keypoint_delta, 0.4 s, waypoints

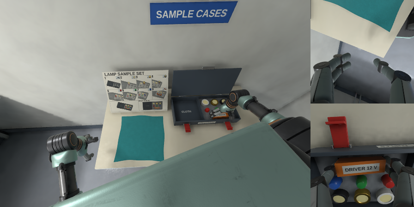R 446 762 389, 0 100 2, -100 1 -6, 105, tips 0 -64 145, 12 58 147, -12 58 147. L -347 682 154, -6 99 14, 34 15 -93, 53, tips 0 36 146, 12 -35 146, -12 -35 146. Base. Head -20 57. Camera 808, 0 84 54, 100 0 0

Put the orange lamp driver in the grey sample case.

R500500500508499501492499500t500495500i500505500m500505500 L500500500502501496499499504t500500500i500500500m500500500 B500500500
